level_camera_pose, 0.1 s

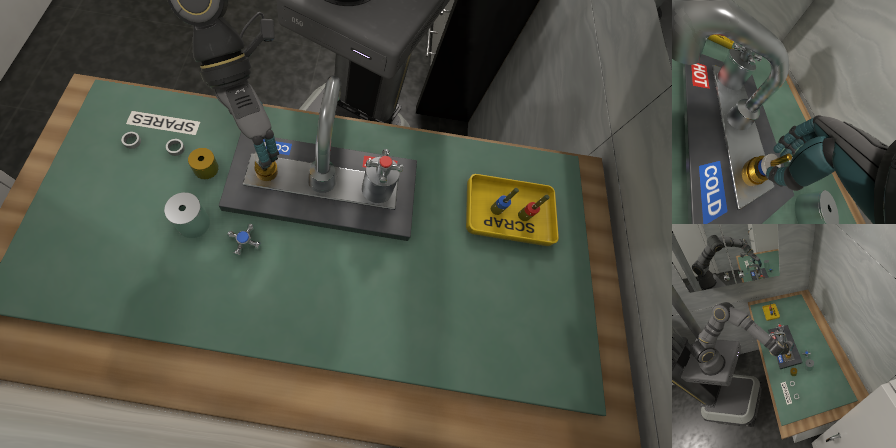R -87 515 337, 1 100 -3, 44 -3 -90, 19, tips 12 24 104, 20 55 105, 6 55 106. Base. Camera 616, 5 92 39, 100 -5 0
R478629334501600497544497410019t500500500i500500500m500500500 B500500500

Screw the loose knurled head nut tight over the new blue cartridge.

R478625334501600497544497410048t500484500i500516500m500516500
